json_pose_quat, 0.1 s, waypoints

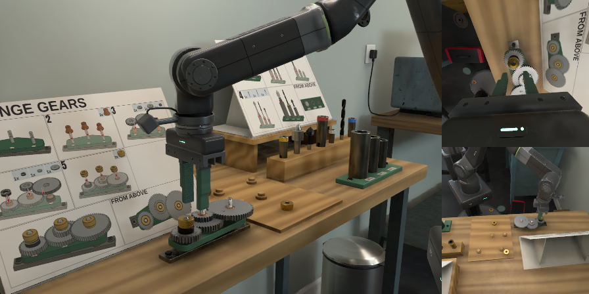R 614 199 89, -1 0 -100, 82 -58 0, 33. Camera 374 917 365, 25 -94 -23, -97 -26 0
{"arm": {"position": [0.614, 0.199, 0.089], "rotation": [0.001, -0.888, -0.460, 0.003], "gripper": 0.033}}

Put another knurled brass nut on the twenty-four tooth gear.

{"arm": {"position": [0.575, 0.129, 0.087], "rotation": [0.000, -0.810, -0.587, 0.003], "gripper": 0.038}}
